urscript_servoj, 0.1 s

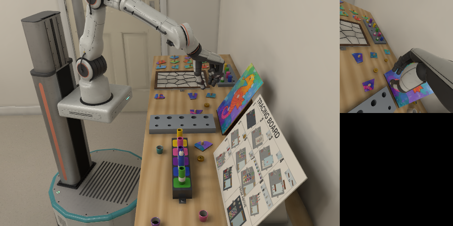R joints 14 12 101 27 65 -107, 635 6 170, 8 2 -100, 61 79 7, 29, tips 21 41 177, 33 92 178, 9 92 178, -14 57 94, -30 55 85. Torso joints 435. Base. Camera 833 -1225 766, -25 82 -52, 96 28 -2
servoj([0.2375, 0.2031, 1.7619, 0.4786, 1.1306, -1.8652])
rq_move(201)
set_thumb([0.021, 0.041, 0.177])
set_index([0.033, 0.092, 0.178])
set_middle([0.009, 0.092, 0.178])
set_ring([-0.014, 0.057, 0.094])
set_little([-0.030, 0.055, 0.085])
set_torso([0.435])
set_base([0.000, 0.000, 0.0000])

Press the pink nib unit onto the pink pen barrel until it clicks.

servoj([0.1211, 0.2375, 1.7206, 0.4675, 1.1641, -1.8708])
set_thumb([0.021, 0.041, 0.176])
set_little([-0.029, 0.055, 0.084])
set_base([0.000, 0.000, 0.0001])
